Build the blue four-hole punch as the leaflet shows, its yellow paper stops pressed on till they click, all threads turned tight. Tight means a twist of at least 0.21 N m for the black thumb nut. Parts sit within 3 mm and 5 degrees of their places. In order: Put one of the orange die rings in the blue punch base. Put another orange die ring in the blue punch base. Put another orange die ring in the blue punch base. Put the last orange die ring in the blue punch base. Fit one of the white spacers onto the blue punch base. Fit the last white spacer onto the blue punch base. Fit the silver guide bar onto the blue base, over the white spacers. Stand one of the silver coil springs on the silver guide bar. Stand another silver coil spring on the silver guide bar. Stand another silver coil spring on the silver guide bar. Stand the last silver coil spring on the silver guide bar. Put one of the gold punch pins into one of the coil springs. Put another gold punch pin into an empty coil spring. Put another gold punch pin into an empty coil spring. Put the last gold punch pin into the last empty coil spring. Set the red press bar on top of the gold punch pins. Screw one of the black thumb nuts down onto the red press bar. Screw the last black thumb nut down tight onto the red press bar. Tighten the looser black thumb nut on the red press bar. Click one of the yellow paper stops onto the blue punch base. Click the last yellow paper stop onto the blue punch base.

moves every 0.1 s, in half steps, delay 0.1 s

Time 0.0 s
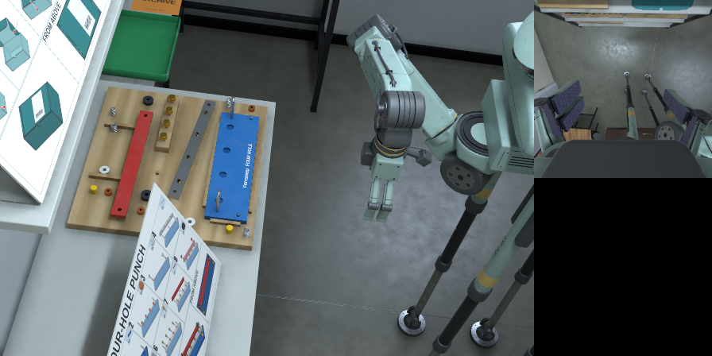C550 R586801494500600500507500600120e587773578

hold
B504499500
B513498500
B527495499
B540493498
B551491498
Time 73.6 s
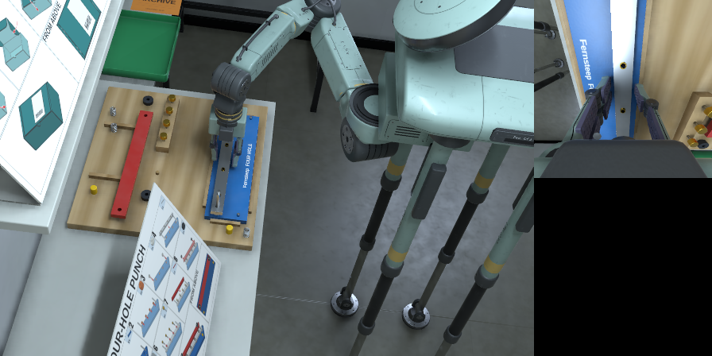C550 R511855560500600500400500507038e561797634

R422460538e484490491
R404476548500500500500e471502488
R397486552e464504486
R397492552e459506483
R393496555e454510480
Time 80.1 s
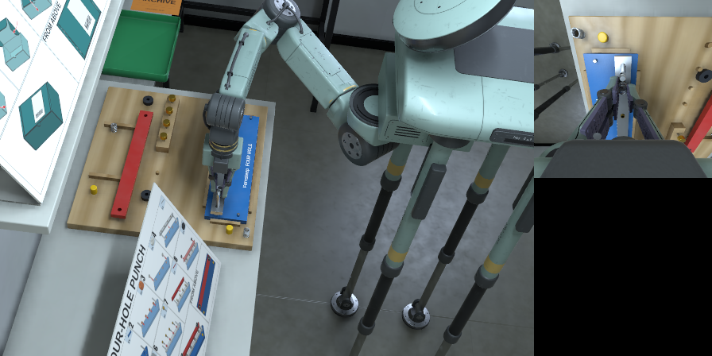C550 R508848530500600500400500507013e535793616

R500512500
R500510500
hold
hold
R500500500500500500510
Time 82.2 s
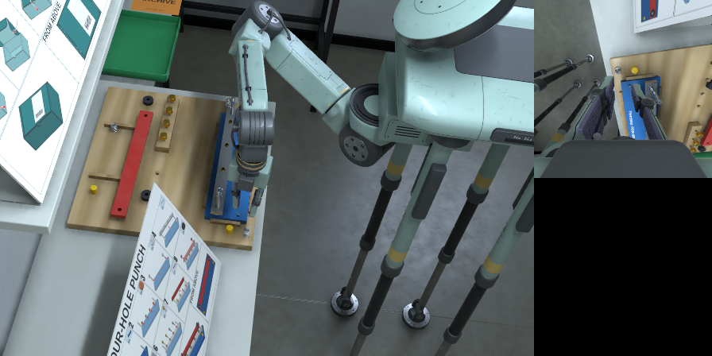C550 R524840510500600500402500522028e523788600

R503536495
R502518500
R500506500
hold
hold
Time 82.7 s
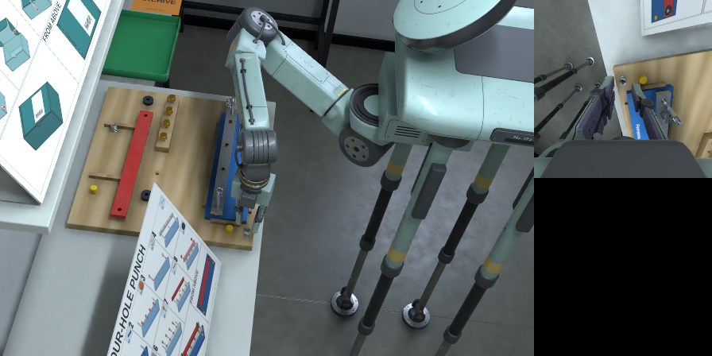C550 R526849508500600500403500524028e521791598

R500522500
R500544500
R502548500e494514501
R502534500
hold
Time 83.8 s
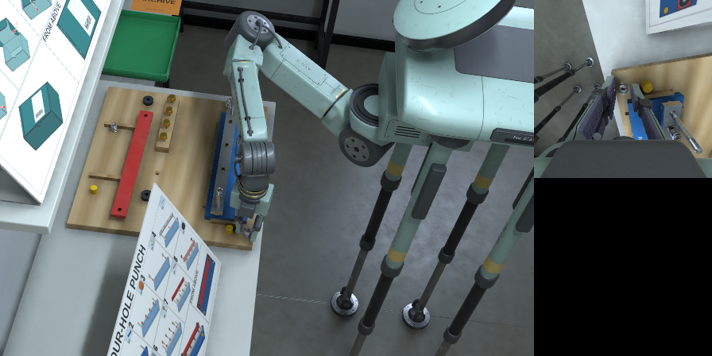C550 R526858508500600500403500524021e520794598

hold
hold
R500500500500500500495
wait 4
R499468504
R494436512
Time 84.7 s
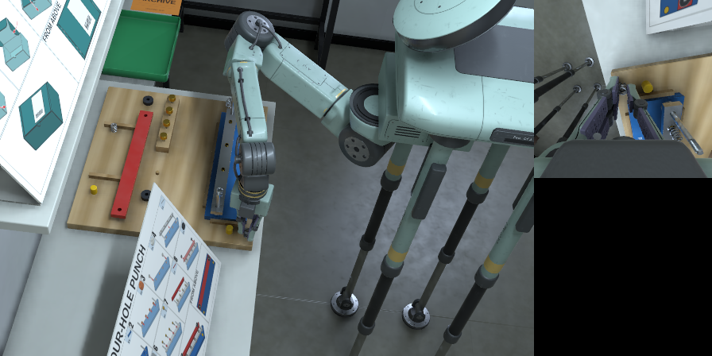C550 R526858508500600500403500524013e520794598

R485426540500494500500
R473434570500490498500e548500565
R464456596500486498500e558522583
R459476608502486500500e560536585
R457494610502486500500e565540580
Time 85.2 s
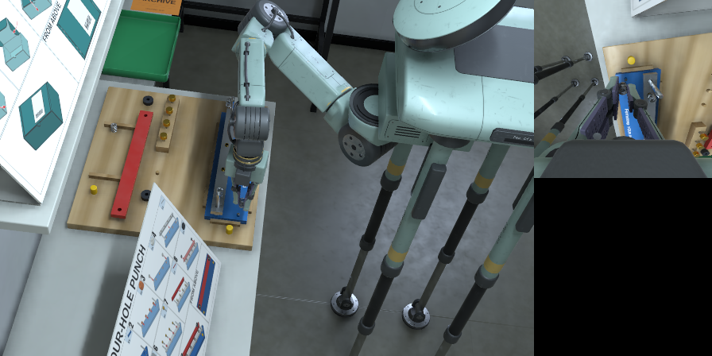C550 R521843521500600499402500518013e529794611

R458502612502486500500e583514576
R464514603502488500500e578510562
R468520585502492502500e558522546
R479528552e531528528
R492528518e510514510
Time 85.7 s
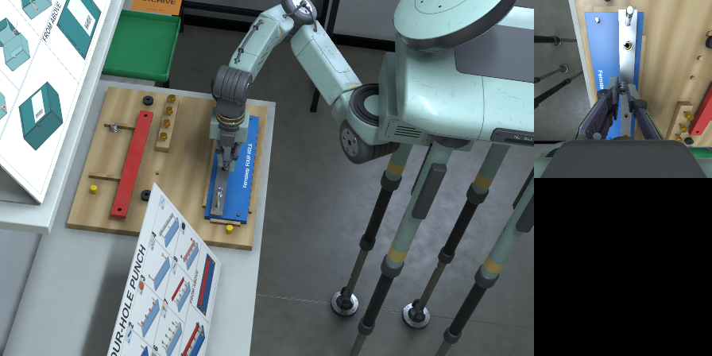C550 R511844548500600499400500508013e547801629

R500518502e500508502
Re498504498
R500502500
hold
hold
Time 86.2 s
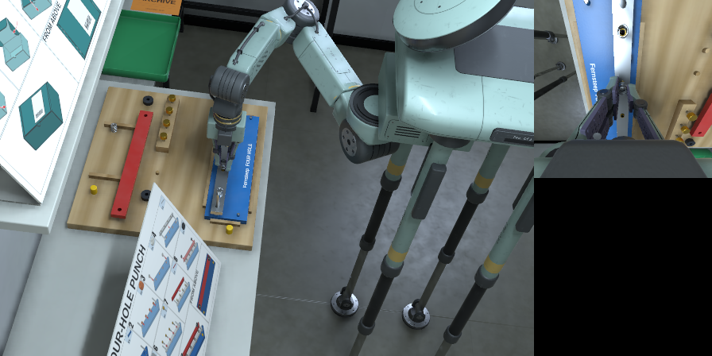C550 R510848550500600500400500507013e548804630

R500500500498500498500
R500502500
R500502500498500498500
hold
hold
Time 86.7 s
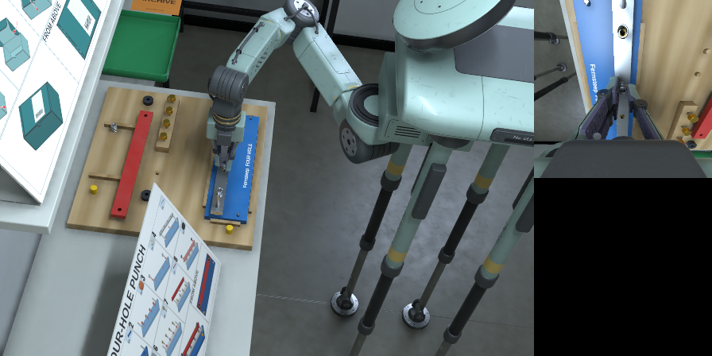C550 R510848550501600499400501507013e548805630

R500506500
R500510500
R500508500
hold
hold
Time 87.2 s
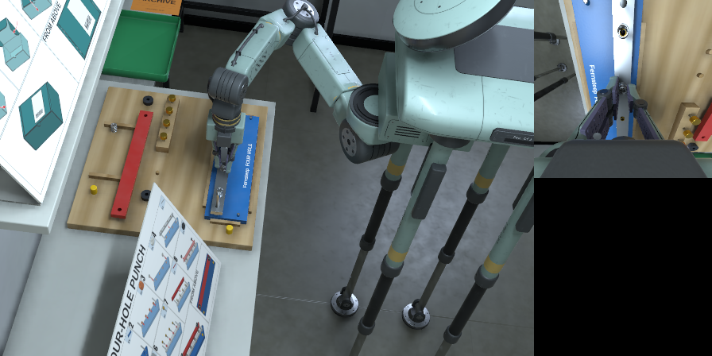C550 R510850550501600499400501507013e548806631

R500500500500500500510
hold
hold
hold
hold
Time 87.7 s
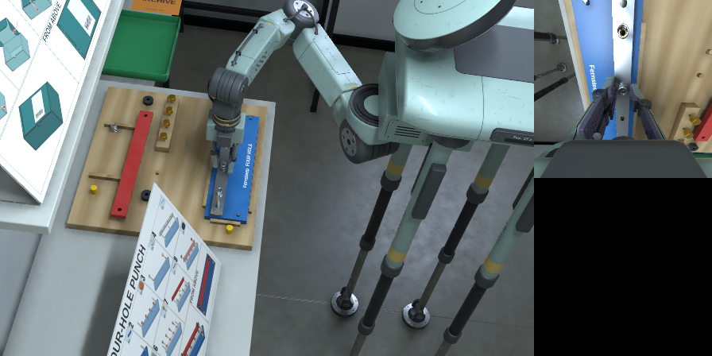C550 R510850550501600499400501507023e548806631

hold
R501474504
R501448512500500500505e518460500
R501438541e546452512
R501444569e577450524
R502462592500500500500e587476530
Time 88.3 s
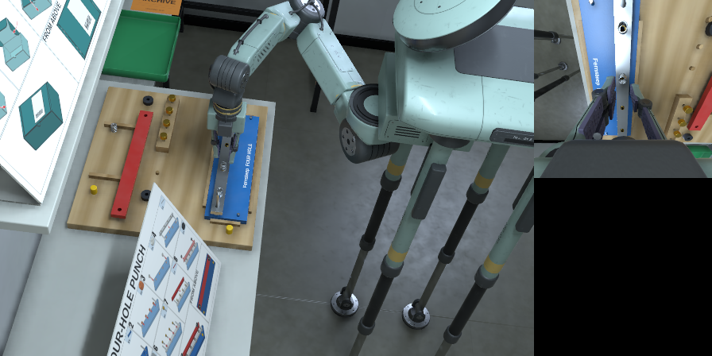C550 R510841554501600499400501507026e553799631

R503476604e595484530
R502488608e594490526
R502494608e584496520
R502500606502500502500e581492512
R502502608e574494508
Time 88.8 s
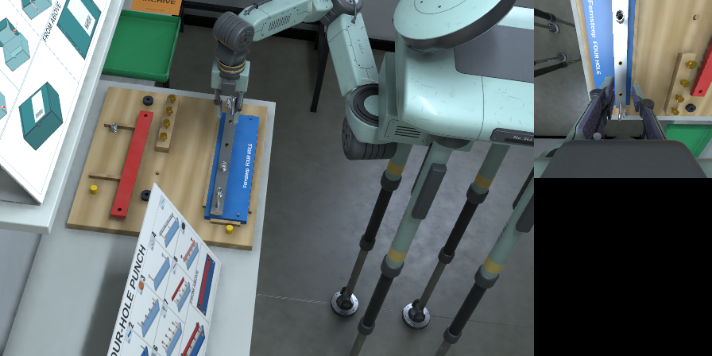C550 R510835580501600498400501507028e576795638

R502500610e561508509
R503502604502500500500e552504505
R501512594e549492499
R503524577e537498500
R500548545e522518505
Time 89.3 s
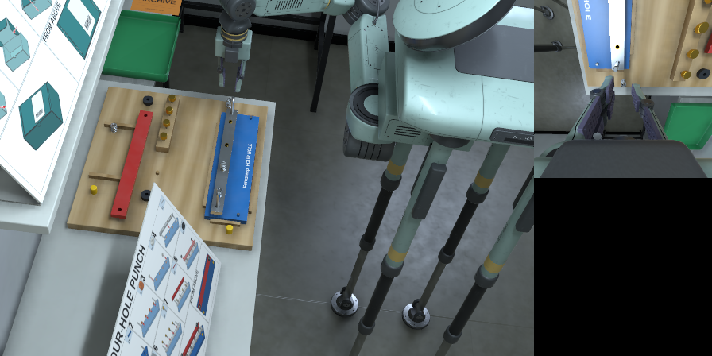C550 R511836607500600499400500507028e593795640

R500566516
R498558500
R500536498
R500516498
hold
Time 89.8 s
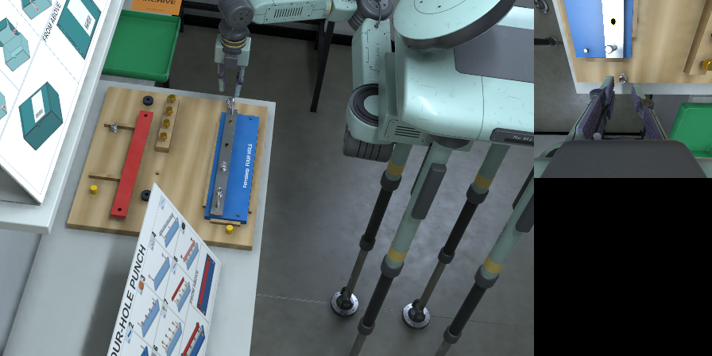C550 R511849613500600500400500507028e596801642

R500500500
hold
R500504500
R499522496
R499542494e501514504
R499544496
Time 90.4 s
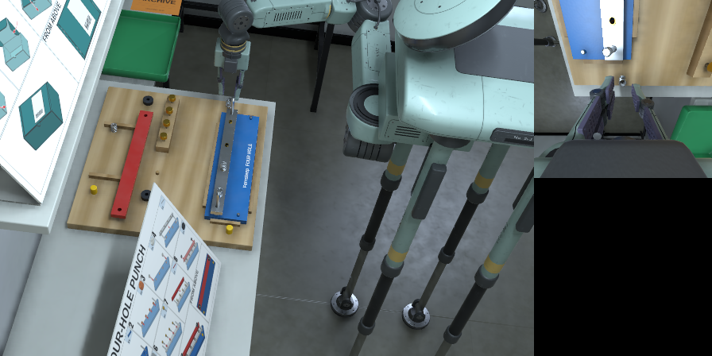C550 R511852613500600500400500507028e596803642

R500532498
R502516500
R500506500
R500500500
R500500500500500500481
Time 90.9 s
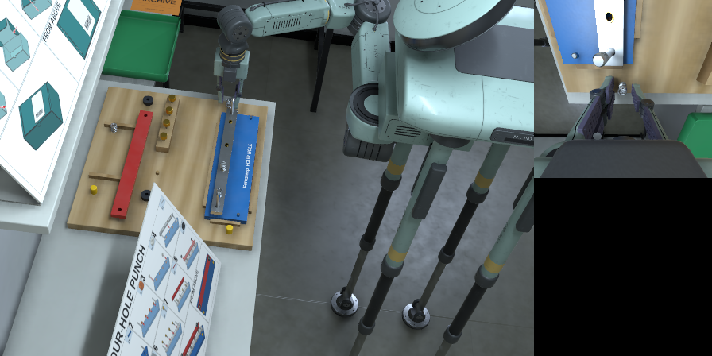C550 R511858612500600500400500507028e596805643

R500500500
hold
R500502500
hold
hold
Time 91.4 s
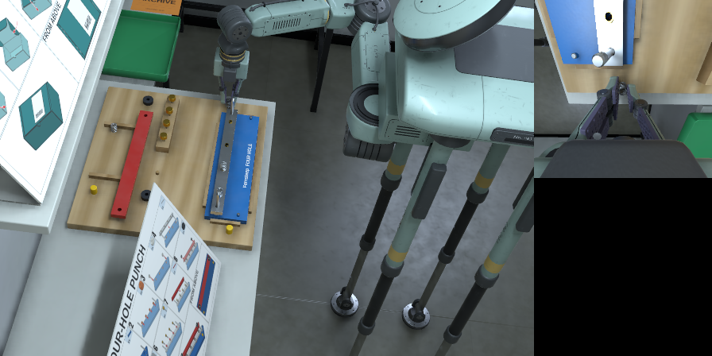C550 R511858612500600500400500507013e596805643

hold
R500502500500500500495
R500502500500500500504
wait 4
R500474500
R500444500
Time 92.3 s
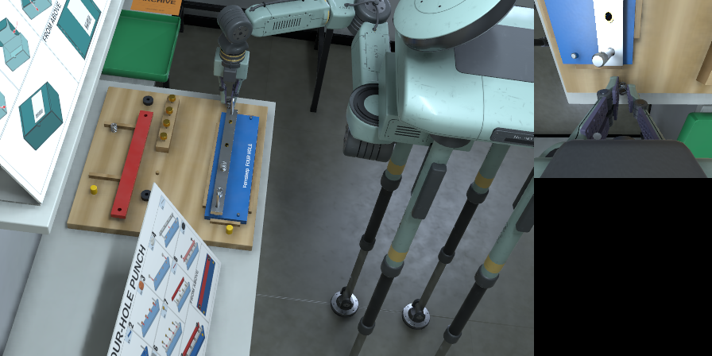C550 R511858612500600500400500507013e596805643

R500414498e495454489
R500404490e493446485
R499406469e486446485
R500424447e478452484
R500456420e470462486
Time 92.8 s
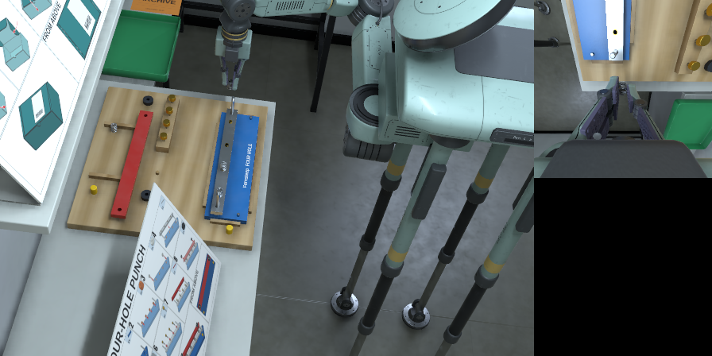C550 R511840611500600500400500507013e594795640

R501482403e462470488
R500498391e454472486
R500508391e451474484
R502522399e439500491
R501538403e430522499
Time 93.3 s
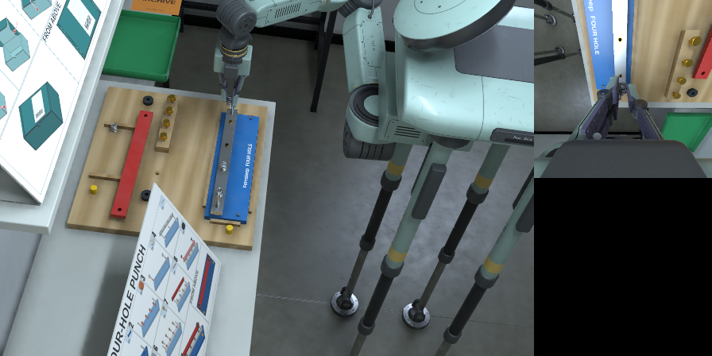C550 R511832585500600501400500507013e584786636

R499558431
R499568459
R500558484
R501534496
R500516500
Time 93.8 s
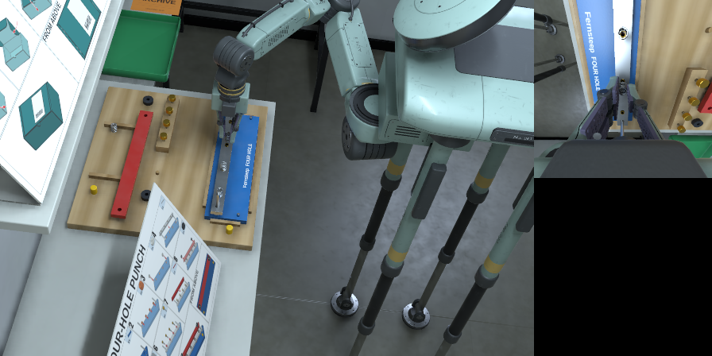C550 R511846570500600500400500507013e572792636

hold
hold
hold
R500500500502500500500
R500502500503500497500
hold
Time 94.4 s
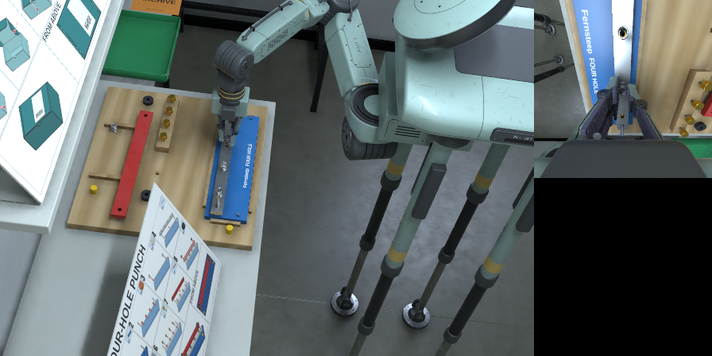C550 R511848570500600500400500507013e572793636

hold
hold
R500506500
R500510500
R500508500
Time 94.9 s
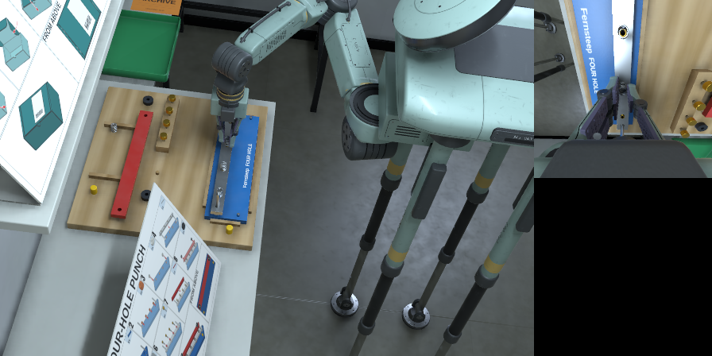C550 R511849570501600501400501507013e571792636

hold
hold
R500500500500500500510
hold
hold
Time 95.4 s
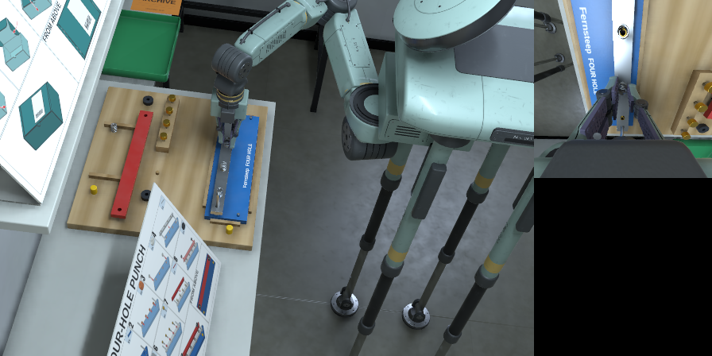C550 R511850570501600501400501507015e571793636

hold
hold
hold
R492480502e501486496
R479462505500500500505e494480491
R443464509e470486486
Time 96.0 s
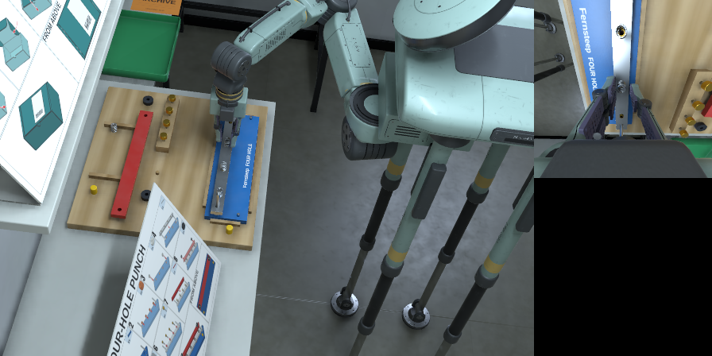C550 R510847570501600501400501507023e571792636

R409482516e447496481
R388494521500500500500e434504478
R384498520498500502500e428508473
R382500521e427510469
R380502521e427512465
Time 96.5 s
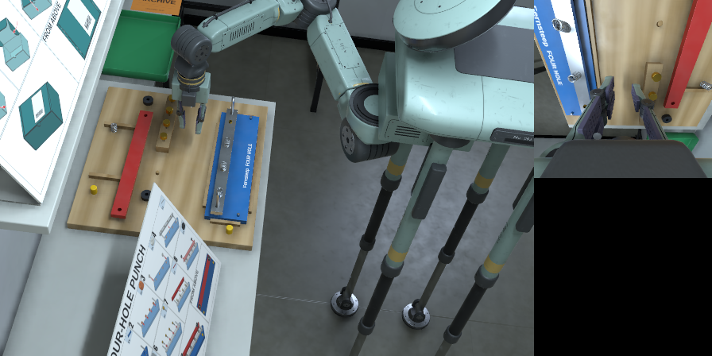C550 R485843574501600500400501507028e557791631

R384502522e428512461
R384502522e428512455
R384504522e427514449
R384506520e425516441
R393514518501500504500e429522442
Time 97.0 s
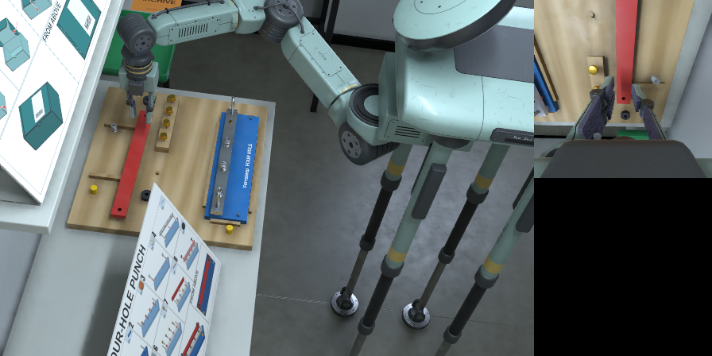C550 R455843580502600500400502507028e537794619

R411520516e443522449
R447526510e467518471
R480526504
R498518500
R500506500
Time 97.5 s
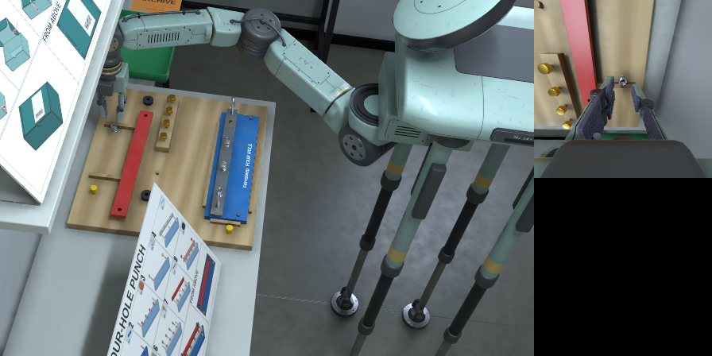C550 R440848583501600500400501507028e525799609

hold
hold
R500520500
R500540500
R500542500
R500528502
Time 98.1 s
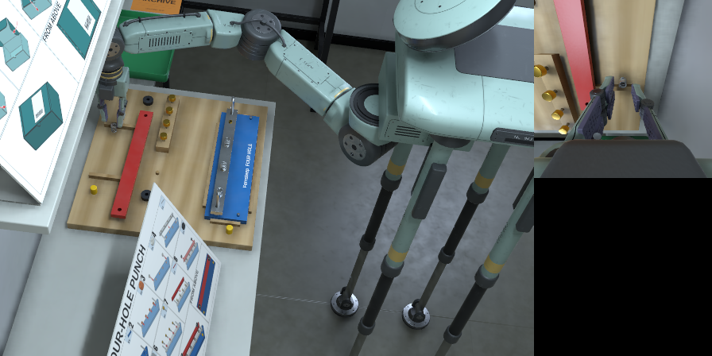C550 R440853583500600500400500507028e525802610

R502514502
hold
hold
R498500500500500500481
hold
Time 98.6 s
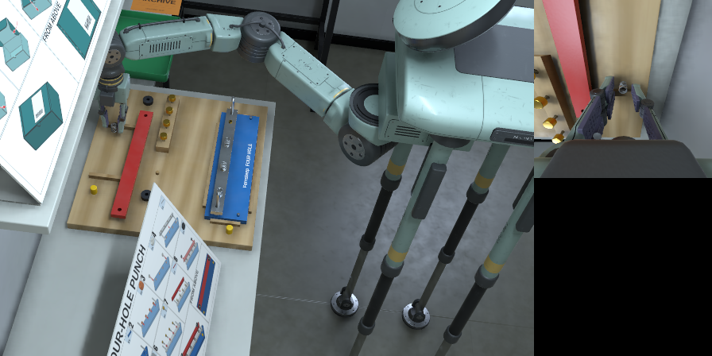C550 R440857583500600500400500507028e525804611

R500502500
hold
hold
hold
hold
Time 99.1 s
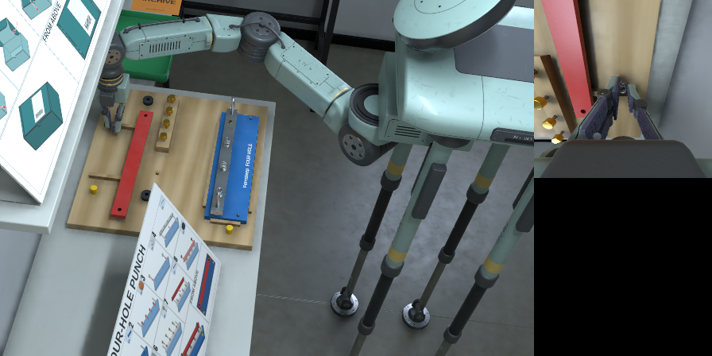C550 R440857583500600500400500507013e525804611

R500500500500500500496
R500500500500500500504
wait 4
R502472500e499482494
R506442501e505466493
R527420502e520456506
R550418505e538454524
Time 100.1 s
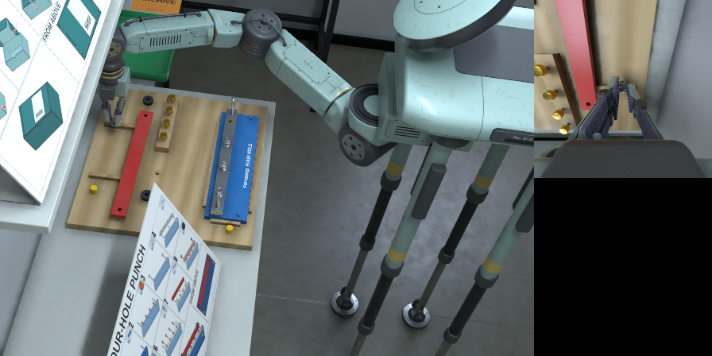C550 R441850583500600500400500507013e526801610

R576430508e559458542
R594452509e572468554
R603472512e578478556
R607482513e584484555
R611492512e588490552
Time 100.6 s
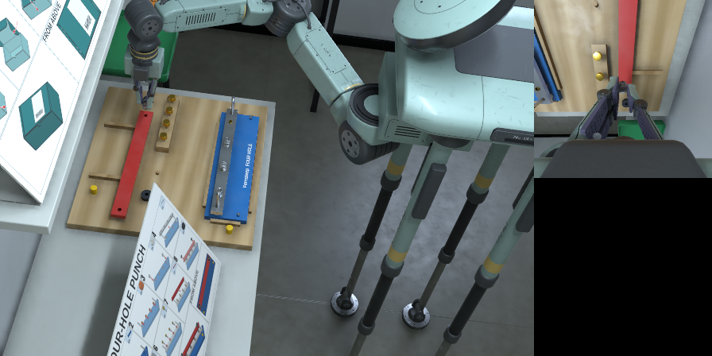C550 R463836585499600501400499507013e542791621

R611498510e586494546
R611500510e589496541
R609500510e590500537
R611500512e593502532
R609502510e594504528
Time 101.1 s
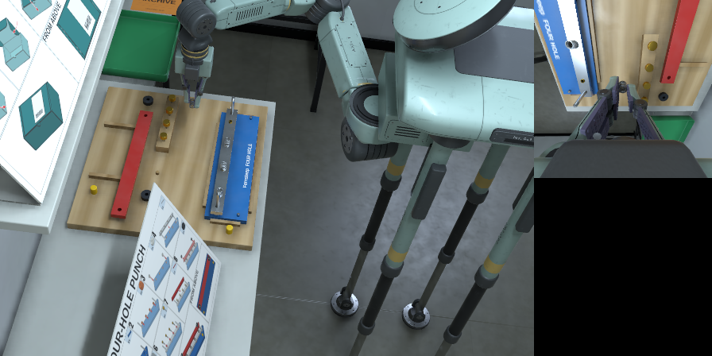C550 R491835588499600501400499507013e565789633

R603508510e587514523
R590518508e580518519
R559540505e553524515
R525556503e521528512
R504554499e502524508
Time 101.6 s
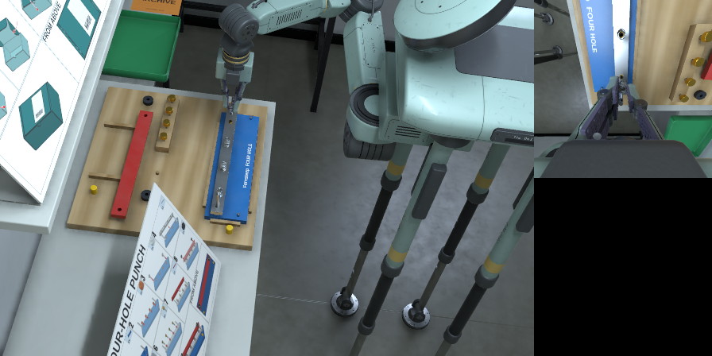C550 R513840590499600500400499507013e587792639

R500534500
R500516500
hold
hold
hold
R500506500
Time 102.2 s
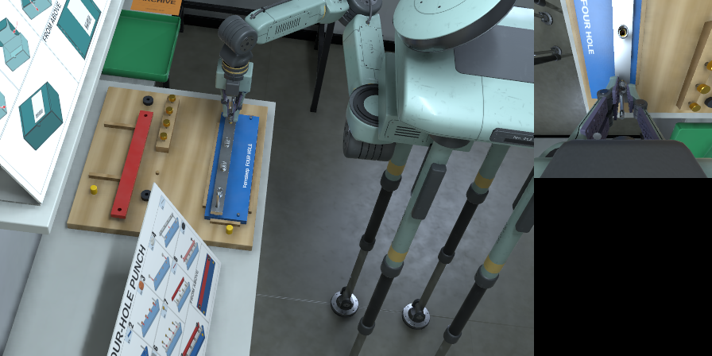C550 R513847590500600500400500507013e587796640

R500512500
R500510500
hold
hold
R500500500
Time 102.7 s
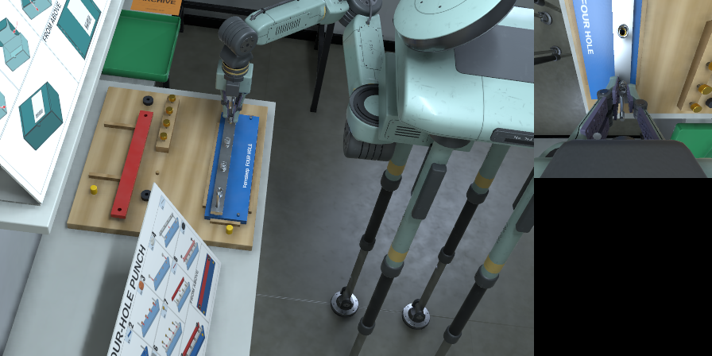C550 R513848590500600500400500507013e587797640

R500496500
hold
hold
hold
R500504500
R500508500
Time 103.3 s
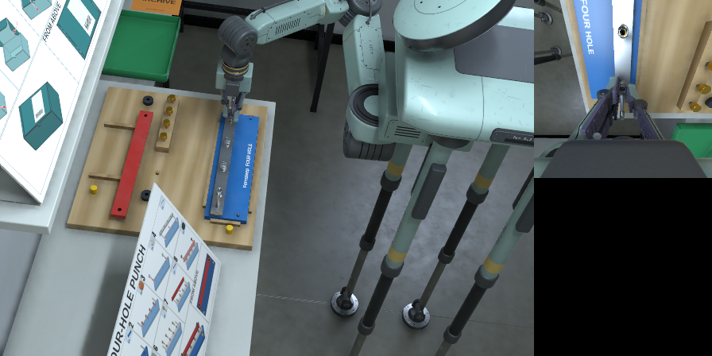C550 R513847590500600500400500507013e587797640

R500508500
hold
hold
hold
R500500500500500500510
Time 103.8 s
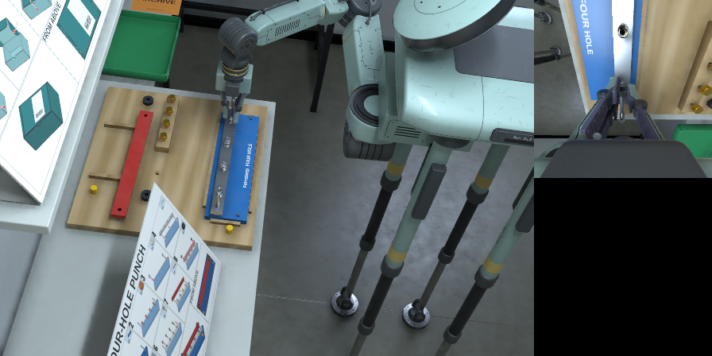C550 R513849590500600500400500507013e587797640

hold
hold
hold
hold
hold
R500472500
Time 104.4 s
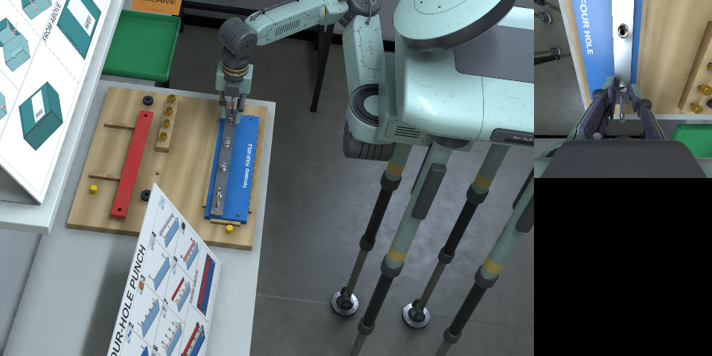C550 R513849590500600500400500507023e587797640

R498446500500500500508e500472492
R489432505e493464487
R476440510e481470488
R446462523e461484490
R418486535e441496491
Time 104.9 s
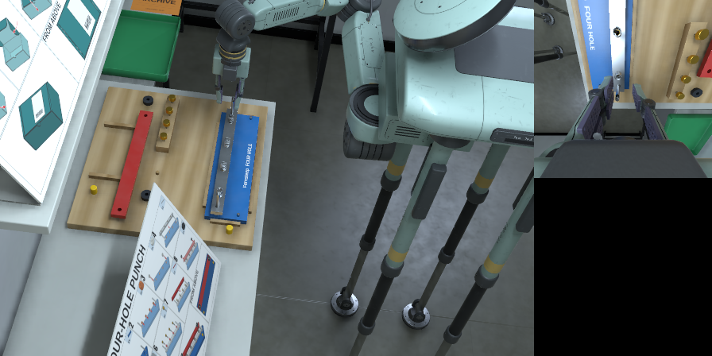C550 R509835591500600500400500507031e586791638

R405500542e432502489
R401502545e431504487
R401506543e431508485
R405516542e431512483
R424534534e446518488
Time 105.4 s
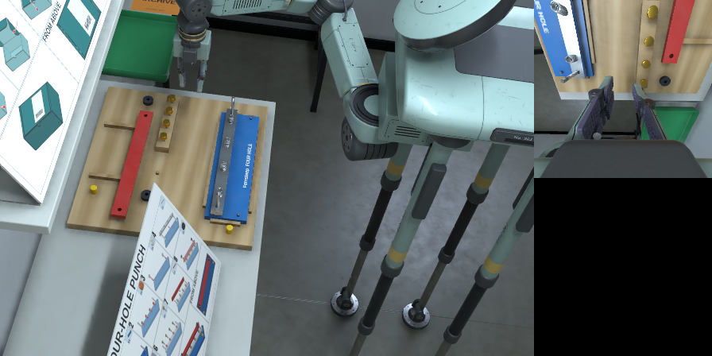C550 R487835601501600499400501507031e568792635

R444546525
R470544513
R489532505
R500516502
hold
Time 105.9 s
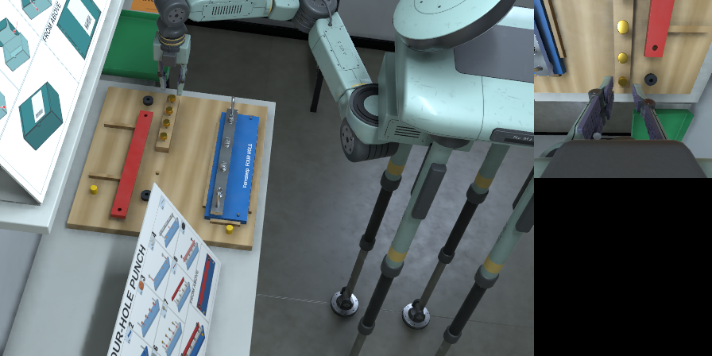C550 R474844607500600500400500507031e559797634

R500502500
hold
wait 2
R500522500
R498542498
R498544500e499516504
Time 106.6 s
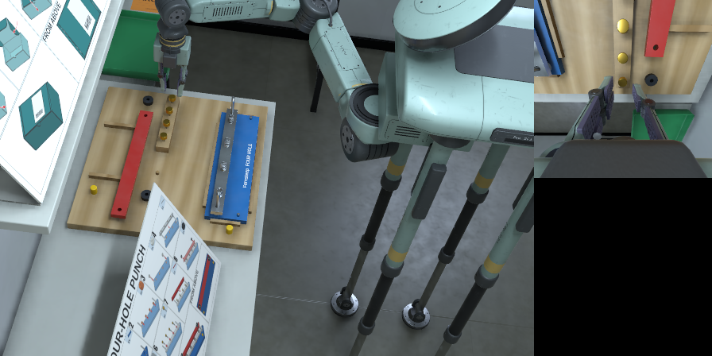C550 R474846607500600500400500507031e559798634

R500530500
R502514500
hold
hold
R500500500500500500479
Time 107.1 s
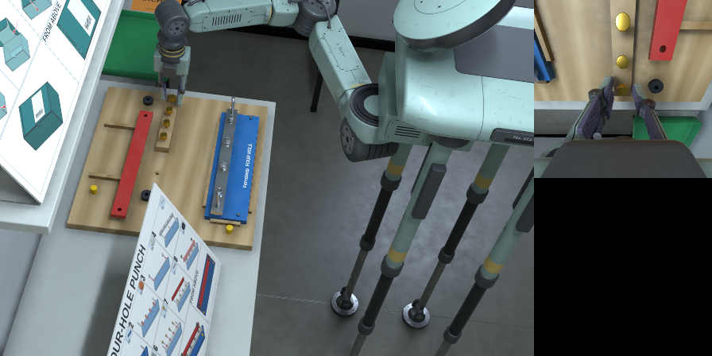C550 R474853607500600500400500507031e560801635

hold
R500502500
hold
hold
hold
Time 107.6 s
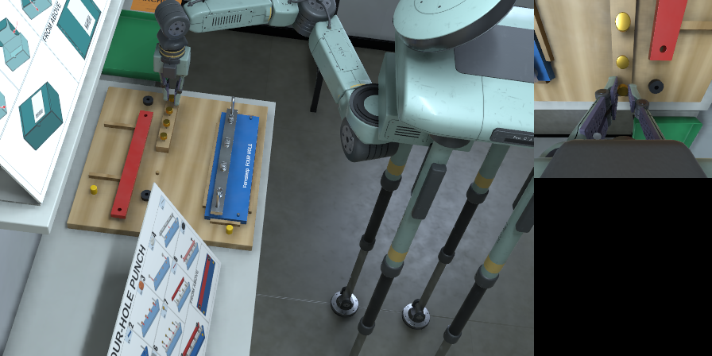C550 R474853607500600500400500507017e560801635

hold
hold
R500482500
R500460500
R503434497
R513418493e508458490
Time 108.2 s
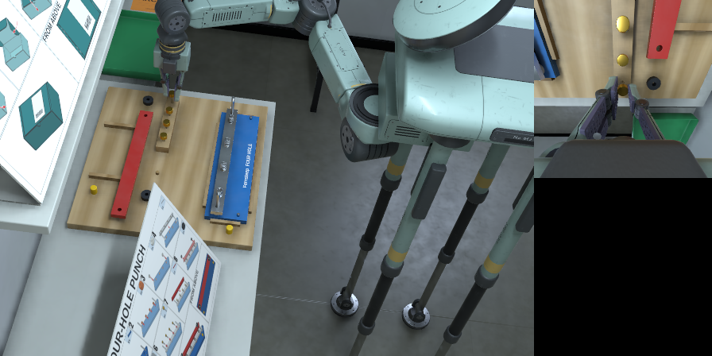C550 R474848607500600500400500507016e560800635

R539420483e525454494
R565436469e544462502
R583460461e558478511
R591480457e565484514
R595494456e565492514
